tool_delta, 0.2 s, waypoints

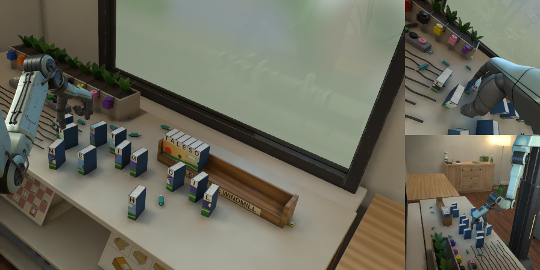R -350 714 1193, 1 100 1, 63 -1 78, 52, tips 19 7 149, 20 105 150, 8 52 90, -14 48 80. Base. Camera 1591, 6 52 85, 99 -12 0

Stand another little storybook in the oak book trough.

R521488504501501500501t500499500i500500500m500500500r500500500 B500500500
